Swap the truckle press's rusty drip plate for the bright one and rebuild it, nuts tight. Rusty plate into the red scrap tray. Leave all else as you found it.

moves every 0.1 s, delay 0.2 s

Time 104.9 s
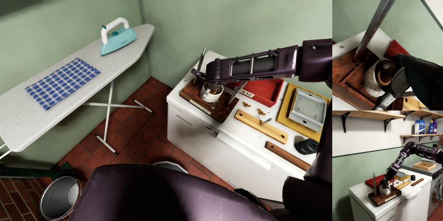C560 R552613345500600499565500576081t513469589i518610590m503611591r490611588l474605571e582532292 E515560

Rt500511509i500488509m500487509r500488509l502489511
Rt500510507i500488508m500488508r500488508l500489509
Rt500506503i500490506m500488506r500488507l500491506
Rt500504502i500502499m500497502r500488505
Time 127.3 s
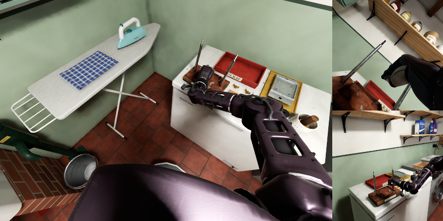C560 R553620382539558572523419553000t512541601i518538604m506542603r491537600l477542591e568579293 E515560

R499478499t502513492i500493497m497498500r499502501l500501500e500479500
R499478499t501505497i501497499m498500501r499503501e500479500
R499478499t500496500i502502501m500502502r499503501e500479500
R499479499t499493502i499505502r500503501e499479500
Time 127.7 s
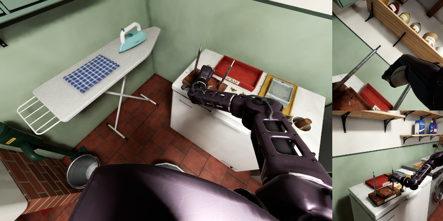C560 R553620382539558572523419553000t511541601i518538604m503542604r491538600l477542591e568579293 E515560

R499478499r500502501l500501501e499478500
R498480499m500501501e499479500
R498483499t499496501e498482500
R498488499i501501500e497487500
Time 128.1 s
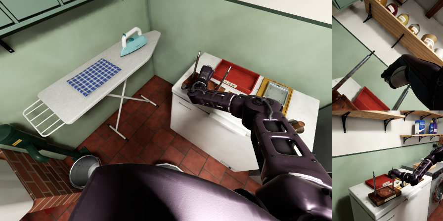C560 R553620382539558572523418553000t511540600i520540605m503543605r490541602l477543591e568579293 E515560

hold
hold
R499500500
Rm501499500
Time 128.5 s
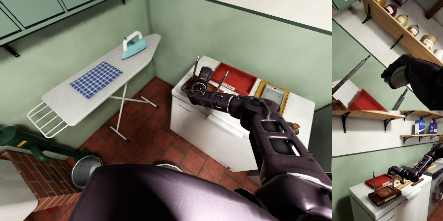C560 R553622382539558572523418553000t511539600i520540605m503543606r490542602l477544592e567580293 E515560

Rt499500500i500499500m501499499
Rt501516492i498490496m501494496r500498499l500499499
Rt502519490i497487495m501493496
Rt501510496i497495498m500496498
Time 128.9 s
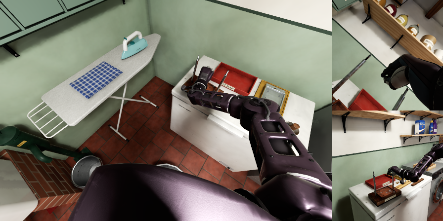C560 R553622382539558572523419553000t511537601i521542605m503543606r490542602l477544592e567580293 E515560

Rt499499500i500502501m500497499r500501500
Rt501495502i504504502m500497499r500502501l500501500
Rt500496501
R499493499t500495501i501504501m501499499r500502501l500502501
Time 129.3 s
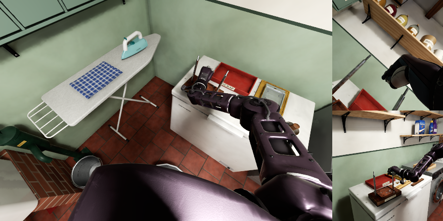C560 R553622382539558572523419553000t509541600i518538604m503545606r490540601l477543591e567580293 E515560

R499483499t499491501i501508502m500504499r500506501l499506501e510496497
R501471501496501503500t499486502i501514503m500510500r500507500l499508500e516488498
R503461504491502507500t500486502i501516503r500511500l500509500
R508459511488503510500t501492502i501513502m500507500l500507500
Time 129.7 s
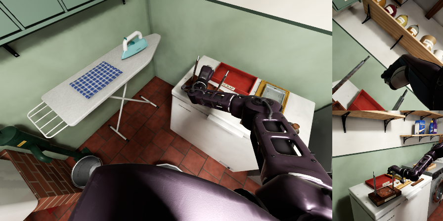C560 R553619382539558572523419553000t509537600i519540605m503544605r490543602l477545592e569579293 E515560

R513464519486503511500i500510501l501505500
R515481521487503510500t502499501i499507500
R512499519489503509500t502500501i499506500
R502514507489503509500i499505499
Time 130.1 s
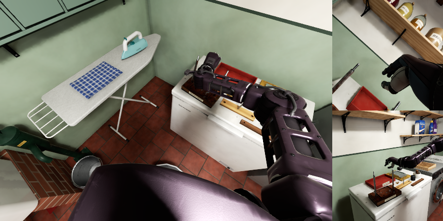C560 R557605387533572560534431564016t510524603i520552608m503554605r490554602l476555592e575570294 E515560

R490520492488503509500i500504499e495500502
R482517482489502509500e500497501
R483509480491502507500t501501500i500499498e503494500
R489503485494502505500t501501501i499498498
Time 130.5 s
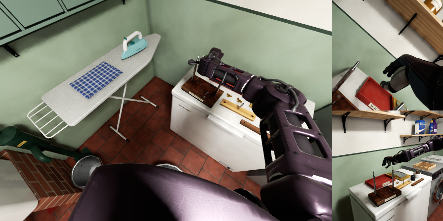C560 R558609389525585546545448572019t511524604i518555608m503554605r490554602l477556592e572568295 E515560

R494501492
hold
R498499500
hold
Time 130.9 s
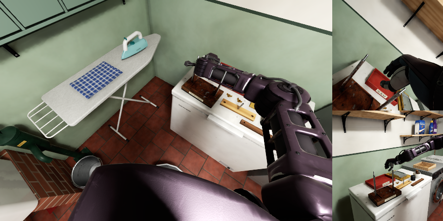C560 R553612384519591538550458576017t512524604i518554605m503554605r490554602l477556592e573566296 E515560

hold
hold
hold
R498499499
hold
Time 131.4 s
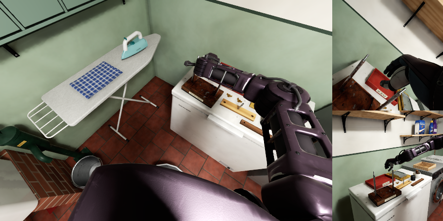C560 R553612384519591538550458576017t512525605i517554605m503554605r490554602l477556592e573566296 E515560

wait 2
R499501499
R499505499e500505500
R499511499e500512500
R498518499e500518500
R498523499e499522500
R498524499e499523500
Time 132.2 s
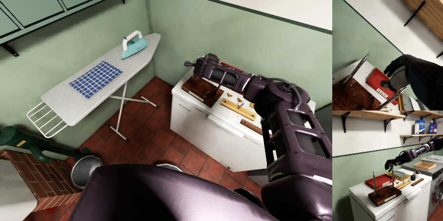C560 R553612384519591538550458576017t512525605i517554605m503554605r490554602l477556592e573566296 E515560

R499524499e499523500
R499521499e500522500
R499520499e500521500
R499518500e500520500
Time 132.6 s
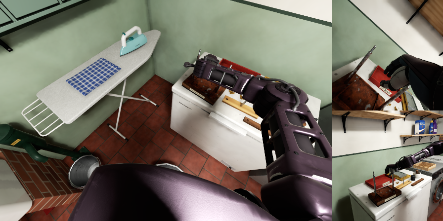C560 R553614383519591538550458576017t512525605i517554605m503554605r490554602l477556592e573567296 E515560

R499520500e500521500
R498521499e500522500
R498523499e500523500
R499522499e500523500
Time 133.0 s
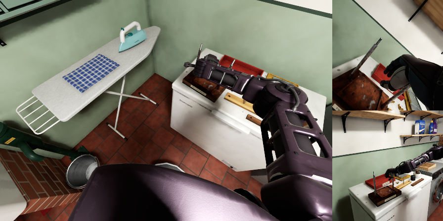C560 R553613384519591538550458576017t512525605i517554605m503554605r490554602l477556592e573567296 E515560

R499521499e500522500
R499520499e500521500
R499520499e500521500
R499520500e500521500
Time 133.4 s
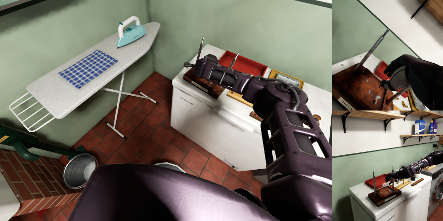C560 R553613383519591538550458576017t512525605i517554605m503554605r490554602l477556592e573567296 E515560

R499520500e500521500
R498521499e500522500
R498519499e501521500
R499516499e502519500
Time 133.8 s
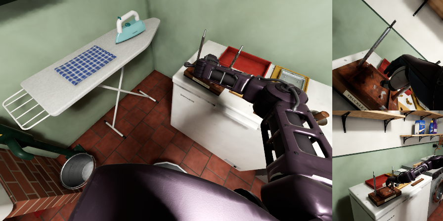C560 R553613384519591538550458576017t512525605i517554605m503554605r490554602l477556592e573567296 E515560

R499510499e502513500
hold
hold
hold
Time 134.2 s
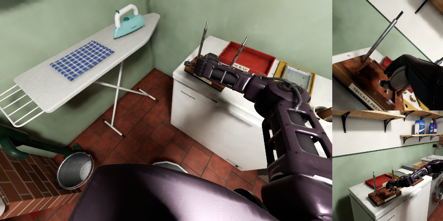C560 R553612383519591538550458576017t512525605i517554605m503554605r490554602l477556592e573566296 E515561

hold
R499501500499500500500
R499505500497500502500
R500509501494501505500
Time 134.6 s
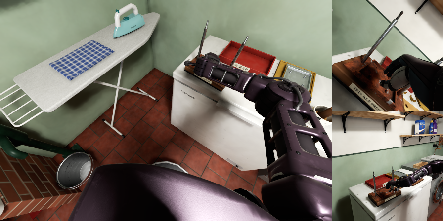C560 R553611383519591538550458576017t512525605i517554605m503554605r490554602l477556592e573566296 E515560

R500511501493502506500
R500510501493502505500
R499506500496501503500
hold
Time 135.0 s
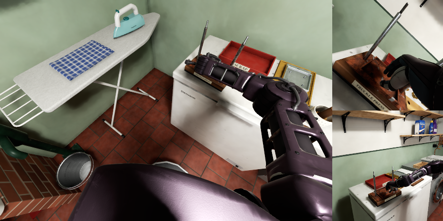C560 R553614384515594531553466578017t512525605i517554605m503554605r490554602l477556592e572566296 E515560

hold
R499499499500500500500
hold
hold
R499507498
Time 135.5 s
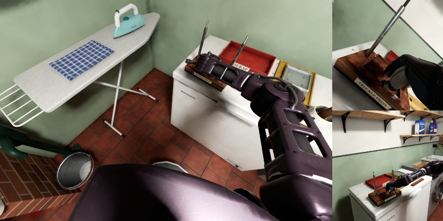C560 R553616384512595527555470578017t512525605i517554605m503554605r490554602l477556592e571567297 E515560

R500513498
R499515498
R499511499500501500500
R499509499
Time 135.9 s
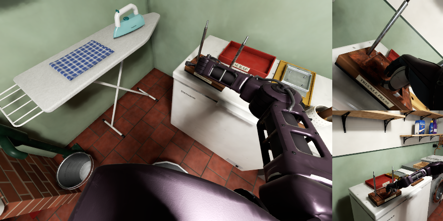C560 R553620383512595527555470578017t512525605i517554605m503554605r490554602l477556592e570569296 E515560

R499507499
R499504499
hold
hold
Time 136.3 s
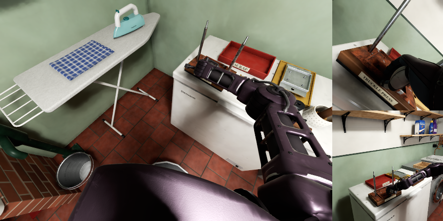C560 R553623383513595527555470578016t512525605i517554605m503554605r490554602l477556592e569570296 E515560

hold
Rt500504500i500496500m500495500r500495500l500495500
hold
Ri500496500m500495500r500495500l500495500
Rt500504500i500496500m500495500r500495500l500495500
R500501500i500496500m500495500r500495500l500495500
